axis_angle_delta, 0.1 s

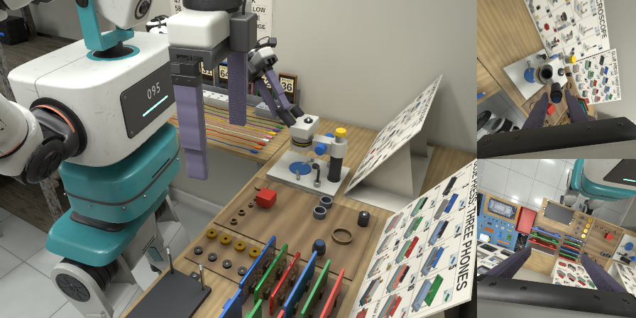R 384 -217 1256, 0 0 -100, 0 100 0, 128. L 330 361 1026, 61 -36 -71, 60 -38 70, 43. Base. Camera 551 -603 1503, -29 78 -55, 94 33 -2

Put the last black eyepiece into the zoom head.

right position: 0.0 0.0 0.0
left position: -1.8 1.0 2.4; rotation: 0.13 0.99 0.00 1.1
base: 0.0 0.0 0.0
